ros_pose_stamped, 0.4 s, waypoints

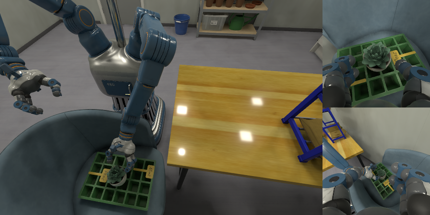R 518 -60 947, 46 80 -39, 81 -56 -20, 55, tips 0 -40 116, 15 38 117, -15 38 117. L 589 134 629, 73 -17 -66, -23 -97 0, 75, tips 0 49 116, 15 -49 118, -15 -48 117. Camera 768 371 1292, -61 -12 -78, -15 99 -3
right_pose: {position: {x: 0.5178, y: -0.0601, z: 0.9466}, orientation: {x: -0.762, y: -0.339, z: -0.446, w: 0.326}}
right_gripper: {position: 0.0550}
right_thumb: {thumb_x: 0.0000, thumb_y: -0.0398, thumb_z: 0.1160}
right_index: {index_x: 0.0153, index_y: 0.0378, index_z: 0.1173}
right_middle: {middle_x: -0.0153, middle_y: 0.0378, middle_z: 0.1173}
left_pose: {position: {x: 0.5888, y: 0.1335, z: 0.6287}, orientation: {x: 0.905, y: -0.104, z: 0.410, w: 0.046}}
left_gripper: {position: 0.0752}
left_thumb: {thumb_x: 0.0000, thumb_y: 0.0490, thumb_z: 0.1160}
left_index: {index_x: 0.0150, index_y: -0.0494, index_z: 0.1176}
left_middle: {middle_x: -0.0155, middle_y: -0.0482, middle_z: 0.1173}

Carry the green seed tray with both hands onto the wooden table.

right_pose: {position: {x: 0.5487, y: -0.0551, z: 0.9038}, orientation: {x: -0.845, y: -0.262, z: -0.395, w: 0.247}}
right_gripper: {position: 0.0263}
right_thumb: {thumb_x: 0.0000, thumb_y: -0.0245, thumb_z: 0.1160}
right_index: {index_x: 0.0153, index_y: 0.0246, index_z: 0.1175}
right_middle: {middle_x: -0.0153, middle_y: 0.0246, middle_z: 0.1175}
left_pose: {position: {x: 0.5806, y: 0.1650, z: 0.6534}, orientation: {x: 0.919, y: -0.086, z: 0.384, w: 0.034}}
left_gripper: {position: 0.0412}
left_thumb: {thumb_x: 0.0000, thumb_y: 0.0303, thumb_z: 0.1161}
left_index: {index_x: 0.0150, index_y: -0.0314, index_z: 0.1177}
left_middle: {middle_x: -0.0155, middle_y: -0.0298, middle_z: 0.1174}
